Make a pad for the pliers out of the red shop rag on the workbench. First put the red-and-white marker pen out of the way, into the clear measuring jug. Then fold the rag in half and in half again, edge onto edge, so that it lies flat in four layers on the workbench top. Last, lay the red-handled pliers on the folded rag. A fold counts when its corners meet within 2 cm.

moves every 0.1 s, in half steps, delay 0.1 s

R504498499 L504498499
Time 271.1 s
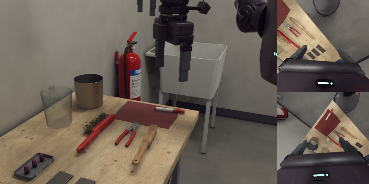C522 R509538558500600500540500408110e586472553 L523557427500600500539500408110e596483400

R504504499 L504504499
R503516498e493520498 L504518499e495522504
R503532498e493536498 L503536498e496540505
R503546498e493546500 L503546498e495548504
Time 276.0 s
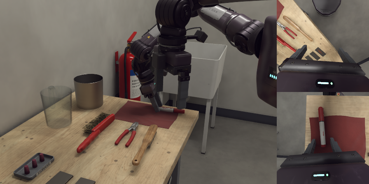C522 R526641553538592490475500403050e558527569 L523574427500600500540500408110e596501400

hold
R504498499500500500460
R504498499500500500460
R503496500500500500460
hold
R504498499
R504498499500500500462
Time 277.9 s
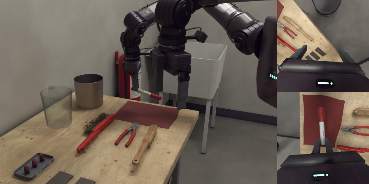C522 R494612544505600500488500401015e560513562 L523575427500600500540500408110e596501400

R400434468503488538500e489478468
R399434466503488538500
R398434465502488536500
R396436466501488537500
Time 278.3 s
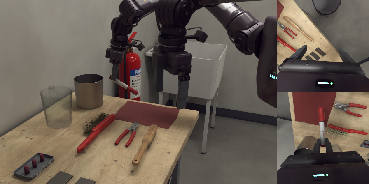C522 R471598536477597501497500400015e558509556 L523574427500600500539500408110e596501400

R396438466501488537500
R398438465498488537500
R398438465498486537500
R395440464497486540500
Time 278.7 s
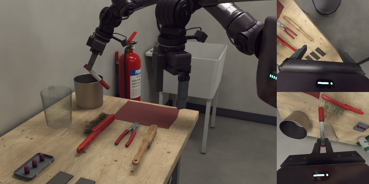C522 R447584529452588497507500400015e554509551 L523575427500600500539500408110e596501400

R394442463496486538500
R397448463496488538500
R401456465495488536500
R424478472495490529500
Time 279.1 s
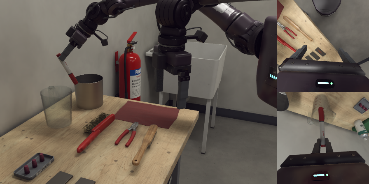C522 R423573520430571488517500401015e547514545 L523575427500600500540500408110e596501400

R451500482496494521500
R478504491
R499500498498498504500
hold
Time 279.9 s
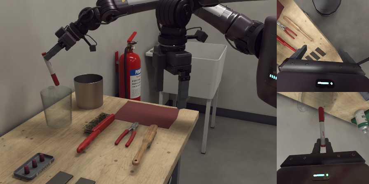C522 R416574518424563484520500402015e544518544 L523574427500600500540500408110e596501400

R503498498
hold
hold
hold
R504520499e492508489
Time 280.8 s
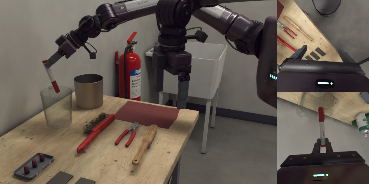C522 R416585518424564484520500402015e542523544 L523574427500600500540500408110e596501400

R504582499
R506572498
R506560498
R504548499
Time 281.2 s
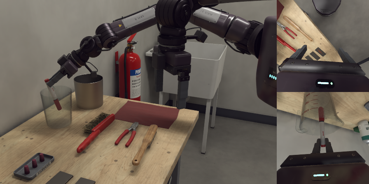C522 R416603518424564484520500402015e539531544 L523575427500600500539500408110e596501400

R504540499
R504532499e485512471
R504528499e482500453
R503514498e487502462
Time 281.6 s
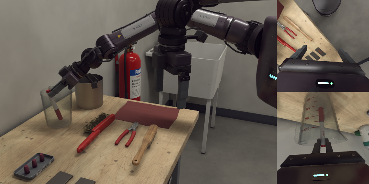C522 R416613518424563484520500402015e536532539 L523574427500600500540500408110e596501400

R505502496500500500530
hold
hold
hold
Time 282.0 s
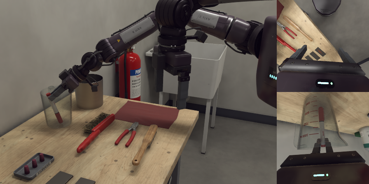C522 R416614518424563484520500402015e536532538 L523574427500600500540500408110e596501400

hold
hold
hold
hold
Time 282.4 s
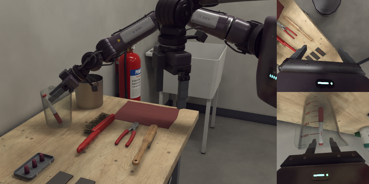C522 R416614518424564484520500402045e536532538 L523574427500600500539500408110e596501400

hold
hold
hold
R506494501
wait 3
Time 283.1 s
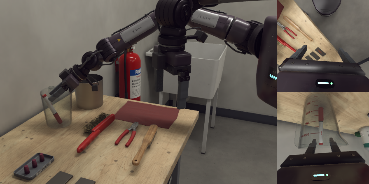C522 R416614518424563484520500402045e536532538 L523574427500600500540500408110e596501400

R510474500e504496509 L507512522498508507500
R518446501e515478524 L507526550497518512460
R529418505502502499500 L510540576496528518460
R542410509504504495481 L511548594495534524460
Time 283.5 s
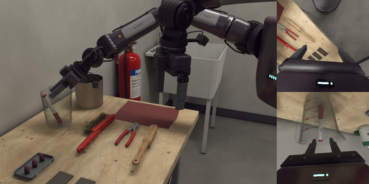C522 R419604518425564485519500402045e540525543 L523580437492600498528501404106e595502399

R568428514505512484500e539448528 L510552603497536525460
R593460517505520471500e536462531 L510554606499538526460e468534514
R607494519504524462500e526476518 L510556606501538527460e458550511
R612522518503528455500e511484502 L509558604502538526463e458556517
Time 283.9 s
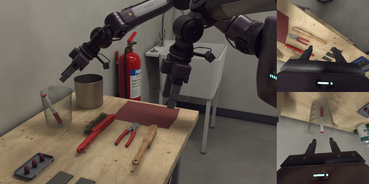C522 R434594522434575494510500400044e549515550 L525591457475597500503501400056e589508401

R612542518502530453500e500500500 L509556604504538525500e461552525
R609552515501528454500e493508498 L509556604507536525500e467548533
R609560515499528456500 L510560606508536524500e463568528
R605564513497526457500 L511562604508536524500e457596520
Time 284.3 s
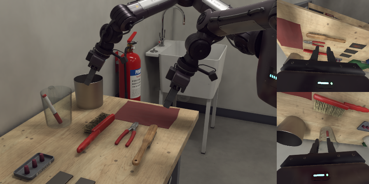C522 R458603525462593505489501401026e550516552 L526604481459590513474502403026e581521407

R596572510495524461500 L512566599510534523500e459614516
R587580509495522464500 L511570594511534522500e470606520
R573586507494520469500 L511576587512532519500e482598519
R556586505493514478500 L510580573509526516500e488602517
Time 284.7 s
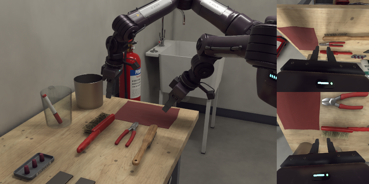C522 R478620528491599506472503404026e547521552 L528619504451581532449503414026e575543412

R535572503496508488500 L508570547506516511500e493592508
R518552501499504496500 L504556522505510506500e502570499
R509524498 L504530505502504503500e502536499
Le501514502
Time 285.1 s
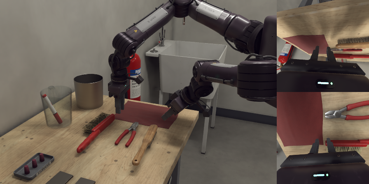C522 R484635528500600504467504406026e544526552 L529633513449576541440503420026e574558412

R504496499500500500500 L503498498
hold
L502500499
hold
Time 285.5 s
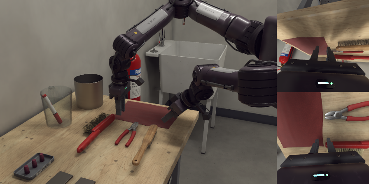C522 R484635528500600504467504406026e545526552 L529633513449576541440503420026e574559412

R502498499
R499500498 L505498496
hold
hold
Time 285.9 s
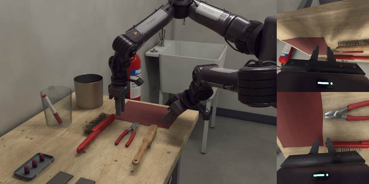C522 R484635528500600504467504406026e544527552 L530634513449576541440503420026e574559412

R504496499
hold
R503506500 L501506502
R504522502500502500500 L498522501500502500500e503528500
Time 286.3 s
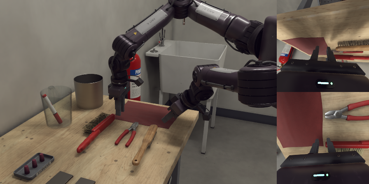C522 R484635528500600504467503406026e544527552 L530634513449576541440503420026e575559412

R504530502 L498530501e505542496
R503526500 L499528498e505536496
R502518499 L502520499e504528499
R503514500 L503516498e504524499
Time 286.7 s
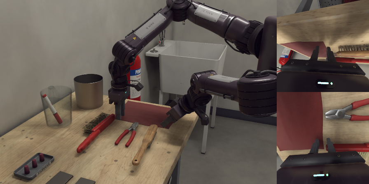C522 R484642529500600504466504406026e542530551 L529640513450576541439503421026e576567412

R504508499 L504510499e504518499
R504502499
hold
hold
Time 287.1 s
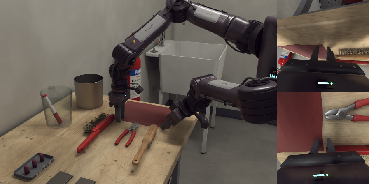C522 R484643529500600504466504406026e542530551 L529642513449576541439503421026e576569411

R502500499
R502502499
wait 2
R503502500
R503502500500500500473 L503502498500502500474
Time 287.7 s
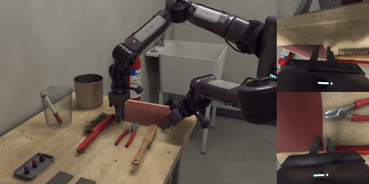C522 R484644529500600504466504406026e542531551 L529642513449576541439503421026e576569411

hold
hold
hold
hold
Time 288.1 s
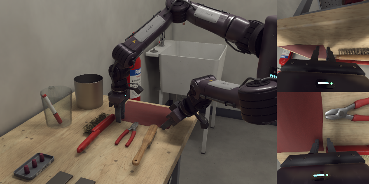C522 R484644529500600504466504406014e542531551 L529642513450576542439503421010e576569411

L502504499
L502504499
hold
R502500503 L502500499
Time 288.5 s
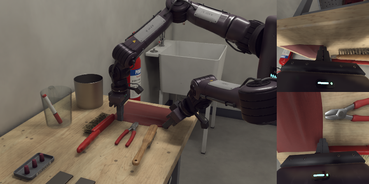C522 R484643529500600504466503406000e542531550 L529642513450575542439503421001e576569411

R504482505 L504484502
R505462506 L504464505
R506450501 L505452504
R507460500 L507462500
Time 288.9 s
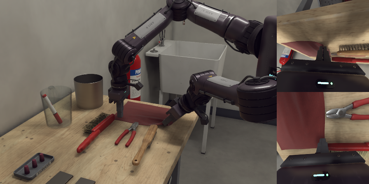C522 R484637530500600504466503406000e544527553 L529636514450576542439503421001e576567411

L503482498
R502496499
hold
L503498500
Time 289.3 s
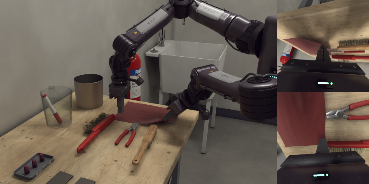C522 R484635530500600504466504406000e545527553 L529634514450576542439503421001e576566411

R504498499
R504496499500500500526 L504498499
hold
hold
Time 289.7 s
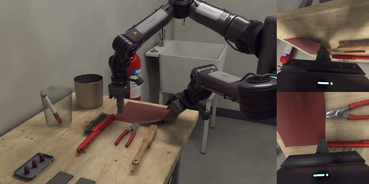C522 R484635530500600504466504406000e545527553 L529634514450576542439503421001e576566411

hold
hold
hold
hold
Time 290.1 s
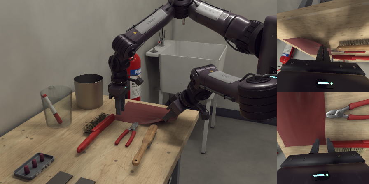C522 R484635530500600504466504406026e545527553 L529634514450576542439503421001e576566411

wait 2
R504512495
R503528488
R502530489
R502526493
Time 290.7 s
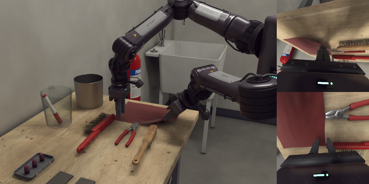C522 R484639528501600504466504406026e543529551 L529634514450576542439503421001e576566411

R503520498
R504514499
R503508500
hold
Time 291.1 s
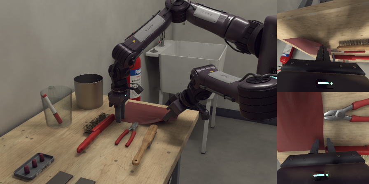C522 R484644528500600504466504406026e542531550 L529634514450576542439503421001e576566411

hold
hold
R503500500501500502474
L502498499
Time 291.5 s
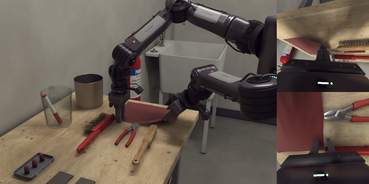C522 R484644528500600504466504406026e542531550 L529634514450576542439503421001e576566411

hold
hold
hold
hold
